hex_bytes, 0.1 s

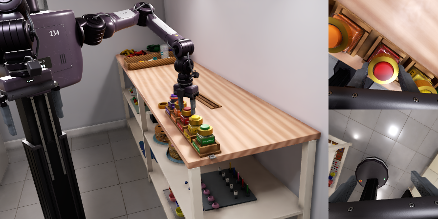R -342 279 714, 0 100 0, -70 0 -71, 110. L 53 539 1343, 0 100 0, 72 0 -69, 56. Base. Camera 639, -4 36 93, 100 10 0

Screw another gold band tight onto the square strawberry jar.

8008008008008008000008047FE8058008008005A9800800800
